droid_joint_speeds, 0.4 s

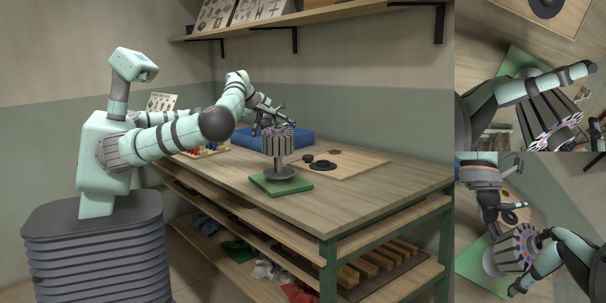R joints 109 63 -62 103 107 -108 101, 597 -142 1018, 0 0 -100, 100 -4 0, 81, tips 10 -14 102, 15 70 107, 4 128 85. L joints 100 28 -53 55 138 -87 152, 638 -102 975, -12 -99 -9, -1 -9 100, 59, tips 96 8 50, 17 -64 105, 4 -65 107. Torso joints 131. Base. Camera 195 -1247 1286, 22 94 -27, 97 -24 -8

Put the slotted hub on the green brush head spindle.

[0.00, -0.02, -0.01, 0.00, -0.01, 0.00, 0.02, 0.00, 0.000, 0.000, 0.000, 0.000, 0.000, 0.000, 0.000, 0.000, 0.000, 0.00, 0.00, 0.00, 0.00, 0.00, 0.00, -0.01, 0.45, 0.000, 0.000, 0.000, 0.000, 0.000, 0.000, 0.000, 0.000, 0.000, 0.000, 0.000, 0.000, 0.000]
